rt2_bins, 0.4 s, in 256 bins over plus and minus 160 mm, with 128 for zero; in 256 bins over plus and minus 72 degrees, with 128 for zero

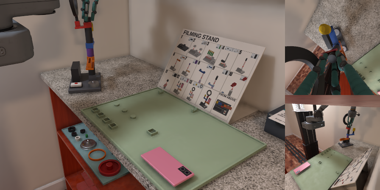R 487 324 1204, -15 13 -98, 98 -13 -17, 31. Camera -2 -810 1386, 52 74 -43, 82 -57 -1

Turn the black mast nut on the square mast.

0 128 128 127 128 128 115 210
